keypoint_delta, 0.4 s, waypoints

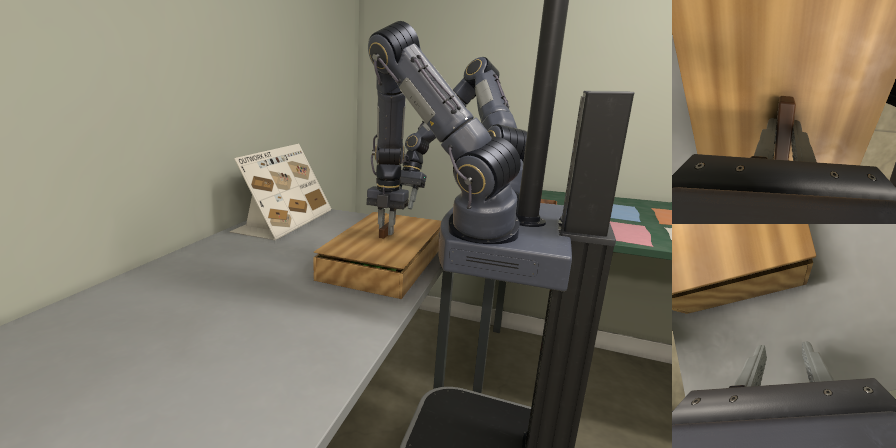R 244 421 1584, -23 91 -34, -83 0 56, 46. L 148 412 1262, -1 100 -1, 90 0 -43, 18. Base. Camera 510, 0 30 95, 100 -1 0

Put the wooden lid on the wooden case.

R500500500 L500505499484501509516501493 B500500500
